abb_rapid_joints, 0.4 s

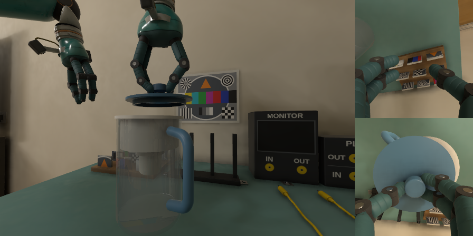R joints 148 12 -80 62 119 -95 -27, 403 192 250, 0 0 -100, -34 94 -1, 17, tips 0 -18 145, 12 17 147, -12 15 146. L joints 127 119 -78 110 -67 97 102, 396 446 247, 16 -9 -98, 17 98 -6, 40, tips 0 29 145, 12 -28 146, -12 -28 147. Torso joints 385. Base. Camera 176 41 183, 89 45 1, 45 -89 0
T_ROB_R: MoveAbsJ [148.2,12.2,-80.1,61.7,119.4,-94.9,-27.3], vmax, fine, tool0;
T_ROB_R: g_MoveTo 17.1;
T_ROB_R: Set_thumb [0.0,-18.1,144.9];
T_ROB_R: Set_index [11.5,17.4,146.7];
T_ROB_R: Set_middle [-11.5,14.9,145.9];
T_ROB_L: MoveAbsJ [127.4,119.3,-78.4,110.2,-67.1,97.4,102.5], vmax, fine, tool0;
T_ROB_L: g_MoveTo 40.4;
T_ROB_L: Set_thumb [0.0,29.5,145.1];
T_ROB_L: Set_index [11.5,-28.1,146.4];
T_ROB_L: Set_middle [-11.5,-28.0,146.5];
Set_torso [384.8];
Set_base [0.0,0.0,0.0];

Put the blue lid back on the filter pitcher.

T_ROB_R: MoveAbsJ [148.9,8.5,-80.4,57.2,119.4,-95.0,-28.5], vmax, fine, tool0;
T_ROB_R: g_MoveTo 2.6;
T_ROB_R: Set_thumb [0.0,7.0,132.4];
T_ROB_R: Set_index [11.5,-4.4,137.7];
T_ROB_R: Set_middle [-11.5,-4.7,137.3];
T_ROB_L: MoveAbsJ [127.5,119.4,-78.4,110.1,-67.0,97.4,102.4], vmax, fine, tool0;
T_ROB_L: Set_thumb [0.0,28.8,145.2];
T_ROB_L: Set_index [11.5,-27.9,146.7];
T_ROB_L: Set_middle [-11.5,-29.1,146.8];
